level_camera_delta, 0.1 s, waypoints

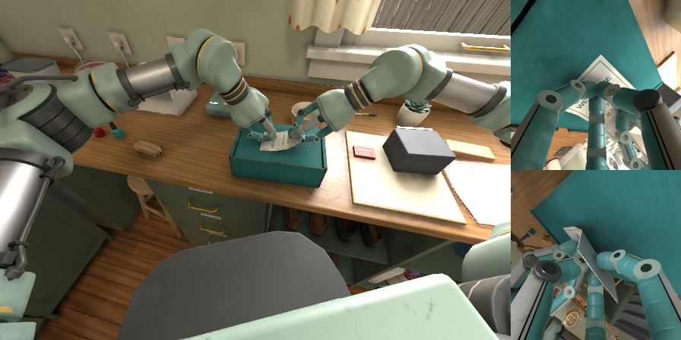R 101 327 396, -69 72 12, 21 34 -92, 0, tips 0 -7 147, 7 5 145, -5 2 144. L 38 342 409, 50 86 12, 31 -31 90, 0, tips 0 9 147, 6 -2 147, -7 -3 146. Base. Camera 445, 0 77 64, 100 0 0

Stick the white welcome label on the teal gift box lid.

R500499500500500499501t500510495i493495496m508497496 L498507499500499500500t500496498i495503497m504503498 B500500500
